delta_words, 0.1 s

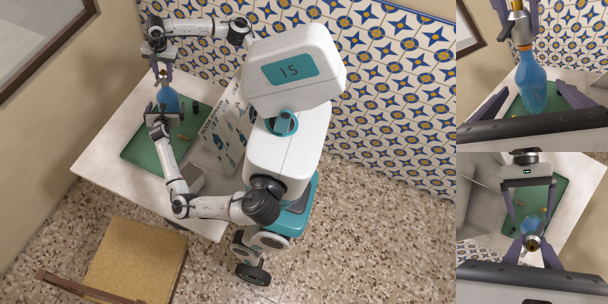R -226 1109 989, 0 100 0, -98 0 19, 43. L -224 1234 943, -2 47 88, 100 0 2, 128. Base. Camera 1403, 3 87 50, 100 -4 0

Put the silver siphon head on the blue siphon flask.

R up 1 close 10 L left 3 down 15 away 28 tipaway 0 B500500500
